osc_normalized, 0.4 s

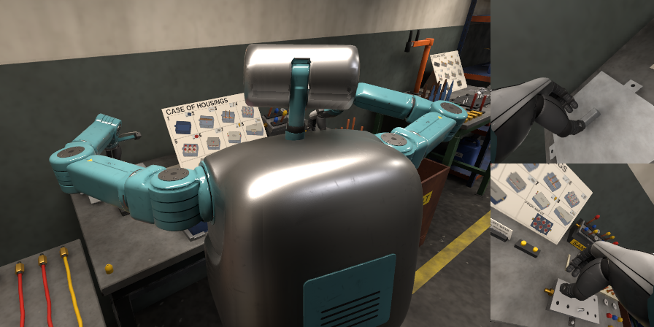R 470 -304 1030, 0 1 -100, 100 0 0, 26, tips 15 27 124, 21 67 125, 4 67 125. L 693 391 929, 0 0 -100, -97 -25 0, 28, tips 15 -25 124, 21 -68 126, 4 -69 126. Base. Camera -394 279 1463, 83 -30 -47, -34 -94 0

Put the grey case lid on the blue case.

[0.000, 0.000, 0.000, 0.000, 0.000, 0.000, 0.47, 0.000, 0.000, 0.000, 0.000, 0.000, 0.000, 0.000, 0.000, 0.000, 0.000, 0.001, -0.092, 0.010, -0.009, 0.014, 0.42, 0.000, 0.000, 0.000, 0.000, 0.000, 0.000, 0.000, 0.000, 0.000, 0.000, 0.000, 0.000]
